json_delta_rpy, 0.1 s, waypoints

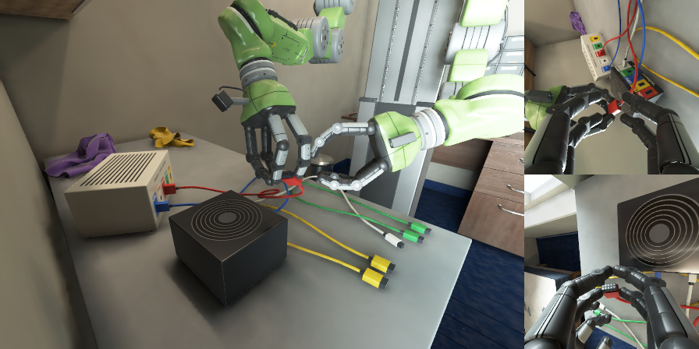R 649 84 165, 15 46 -87, 0 -88 -47, 0, tips 18 -4 146, 18 9 146, -18 18 146, -18 -20 146. L 577 111 169, 59 -71 -38, 1 47 -88, 27, tips 18 21 147, 18 -21 146, -18 -21 146, -18 21 146. Base. Camera 913 319 325, -62 -66 -41, -72 69 -2

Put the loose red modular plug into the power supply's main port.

{"right": {"position": {"x": -0.3, "y": -0.7, "z": 0.5}, "rotation": {"roll": -0.1, "pitch": -0.2, "yaw": 0.0}, "thumb": {"thumb_x": 0.0, "thumb_y": 2.4, "thumb_z": -1.8}, "index": {"index_x": 0.0, "index_y": -4.2, "index_z": -1.5}, "middle": {"middle_x": 0.0, "middle_y": -4.3, "middle_z": -1.2}, "ring": {"ring_x": 0.0, "ring_y": 3.8, "ring_z": -1.1}}, "left": {"position": {"x": -0.2, "y": -0.3, "z": 0.0}, "rotation": {"roll": 0.3, "pitch": 0.3, "yaw": -0.3}, "thumb": {"thumb_x": 0.0, "thumb_y": 0.2, "thumb_z": 0.1}, "index": {"index_x": 0.0, "index_y": -0.3, "index_z": 0.1}, "middle": {"middle_x": 0.0, "middle_y": -0.3, "middle_z": 0.1}, "ring": {"ring_x": 0.0, "ring_y": 0.3, "ring_z": 0.1}}, "base": {"forward": 0.0, "left": -0.1, "turn_left": 0.0}}
